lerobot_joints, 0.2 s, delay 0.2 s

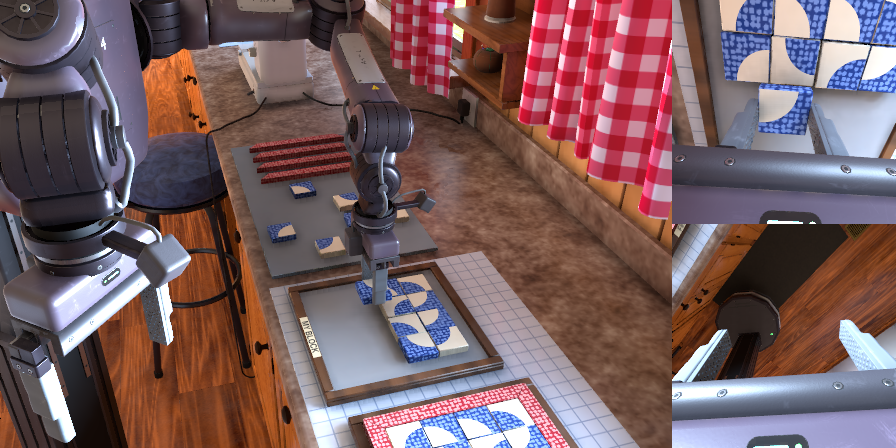R joints -22 140 24 102 -71 43 130, 468 -336 361, 0 0 -100, 0 -100 0, 110. L joints 85 46 -104 99 -73 -6 3, 465 214 72, 0 0 -100, 66 -75 0, 49. Torso joints 908. Base. Camera 826 -625 762, -39 76 -53, 90 44 -2
{"right_j1.pos": -21.7, "right_j2.pos": 140.0, "right_j3.pos": 24.4, "right_j4.pos": 101.9, "right_j5.pos": -71.3, "right_j6.pos": 42.6, "right_j7.pos": 129.9, "right_grip.pos": 100, "left_j1.pos": 84.7, "left_j2.pos": 45.9, "left_j3.pos": -104.0, "left_j4.pos": 98.5, "left_j5.pos": -72.9, "left_j6.pos": -6.2, "left_j7.pos": 3.1, "left_grip.pos": 44, "t1.pos": 907.6, "forward.pos": 0.0, "left.pos": 0.0, "turn_left.pos": 0.0}

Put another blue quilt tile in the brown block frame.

{"right_j1.pos": -21.6, "right_j2.pos": 139.9, "right_j3.pos": 24.4, "right_j4.pos": 102.0, "right_j5.pos": -71.3, "right_j6.pos": 42.6, "right_j7.pos": 130.0, "right_grip.pos": 100, "left_j1.pos": 83.2, "left_j2.pos": 29.1, "left_j3.pos": -103.5, "left_j4.pos": 82.3, "left_j5.pos": -72.5, "left_j6.pos": -3.7, "left_j7.pos": 4.7, "left_grip.pos": 39, "t1.pos": 907.5, "forward.pos": -0.1, "left.pos": 0.1, "turn_left.pos": 0.0}
